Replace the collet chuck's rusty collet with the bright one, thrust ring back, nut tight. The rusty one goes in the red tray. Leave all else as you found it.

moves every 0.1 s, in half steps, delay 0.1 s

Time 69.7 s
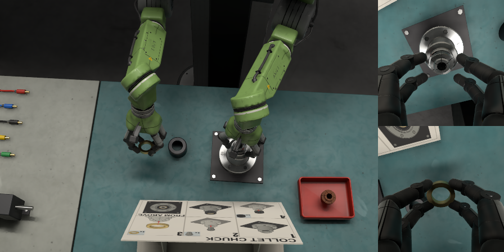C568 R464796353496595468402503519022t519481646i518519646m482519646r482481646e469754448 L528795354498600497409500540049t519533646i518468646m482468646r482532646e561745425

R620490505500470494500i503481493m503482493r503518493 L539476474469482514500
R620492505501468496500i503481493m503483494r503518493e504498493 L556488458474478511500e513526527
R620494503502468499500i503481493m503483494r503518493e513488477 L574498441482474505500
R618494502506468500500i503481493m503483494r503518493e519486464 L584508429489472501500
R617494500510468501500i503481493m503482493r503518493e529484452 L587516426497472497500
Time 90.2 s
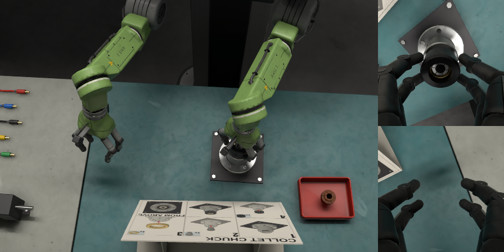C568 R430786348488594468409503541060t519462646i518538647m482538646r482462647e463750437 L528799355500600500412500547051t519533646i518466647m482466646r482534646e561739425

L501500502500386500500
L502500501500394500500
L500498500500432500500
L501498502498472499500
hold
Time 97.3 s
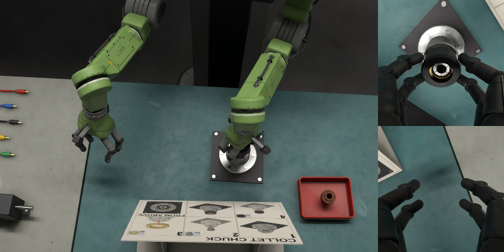C568 R430787348488594468409503541060t519462646i518538647m482538646r482462647e463750437 L528799355500600501434500425050t519533646i518466646m482468646r482532646e559758421

L502498501498386499500m500499500
L499500502500386500500r500501500
L501498502500386500500
L501500502500388500500
L501500502500388500500i500500499
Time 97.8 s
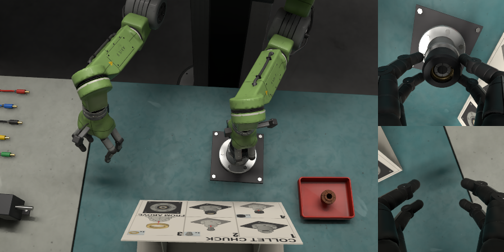C568 R430787348488594468409502541060t519462646i518538647m482538646r482462647e463750437 L528799355500600500529500404052t518534646i518466647m482466646r482534646e560754423

L502498501500388500500
L501498502500388500500
L501498502500388500500
L499500502500388500500e500486500
L499500502500386500500
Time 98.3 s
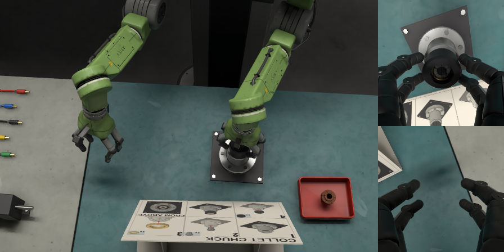C568 R430787348488594468409502541060t519462646i518538647m482538646r482462647e463750437 L528799355500600500598500483051t518534646i518466646m482466646r482534646e560748424

L502498501500386500500
L501498502500388500500
L501498502500388500500
Re500498500 L501498502500388500500e500496500
L501500502500386500500
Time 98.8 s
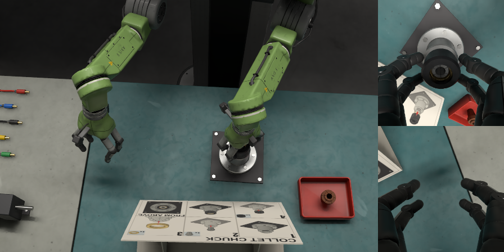C568 R430787348488594468409502541060t519462646i518538647m482538646r482462647e463750437 L528799355500600500575500567051t518534646i518466646m482466646r482534646e561744424

Re500498500 L502500501500386500500e500506500
L500498500500386500500
L500498500498388499500
L501498502498388499500
L501500504500386500500
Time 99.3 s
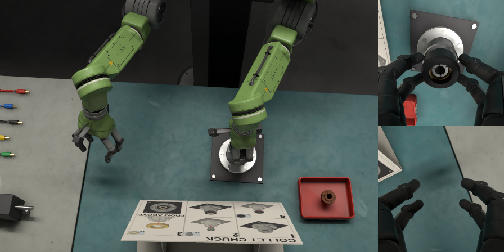C568 R430786348488594468409502541060t519462646i518538647m482538646r482462647e463749437 L528799355500600500474500596051t518534646i518466646m482466646r482534646e561742424

L501498502500386500500
L501498502500388500500
Re499508496 L501500502500388500500
L501500502500386500500
L500498500500386500500
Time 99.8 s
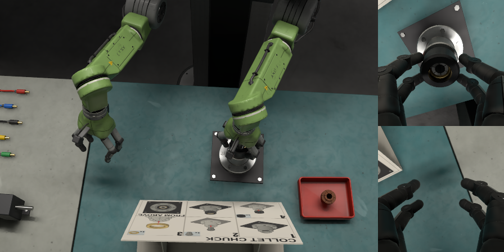C568 R430787348488594468409502541060t519462646i518538647m482538646r482462647e463750437 L528799355500600501408500539051t518534646i518466646m482466646r482534646e561738424

L500498500500410500500
L501498502498454499500
hold
L501500502500500500500
hold
